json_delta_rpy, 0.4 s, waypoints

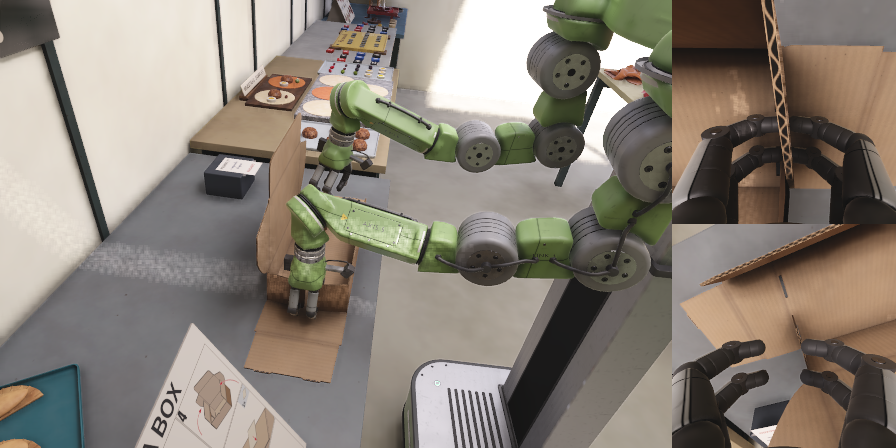R 544 -195 107, 16 -2 -99, 36 93 4, 34, tips 19 -26 130, 18 25 131, -18 25 130, -18 -25 131. L 550 110 2, 1 0 -100, 8 100 0, 0, tips 19 10 130, 18 -5 129, -18 -6 129, -18 9 129. Base. Camera 471 764 697, 4 -81 -58, -99 -9 7

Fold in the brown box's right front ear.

{"right": {"position": {"x": -32.6, "y": -16.3, "z": 6.1}, "rotation": {"roll": 1.4, "pitch": 3.8, "yaw": -17.3}, "grip": 0.26, "thumb": {"thumb_x": 0.0, "thumb_y": 1.0, "thumb_z": 0.0}, "index": {"index_x": 0.0, "index_y": -1.0, "index_z": 0.0}, "middle": {"middle_x": 0.0, "middle_y": -1.0, "middle_z": 0.0}, "ring": {"ring_x": 0.0, "ring_y": 0.9, "ring_z": 0.1}}, "left": {"position": {"x": -3.3, "y": 0.7, "z": -8.9}, "rotation": {"roll": 0.0, "pitch": 0.6, "yaw": 0.0}, "thumb": {"thumb_x": -0.1, "thumb_y": -8.1, "thumb_z": -4.4}, "index": {"index_x": 0.0, "index_y": 13.1, "index_z": -8.0}, "middle": {"middle_x": 0.0, "middle_y": 14.2, "middle_z": -7.7}, "ring": {"ring_x": 0.0, "ring_y": -14.0, "ring_z": -8.0}}, "base": {"forward": 0.1, "left": 0.0, "turn_left": 0.0}}
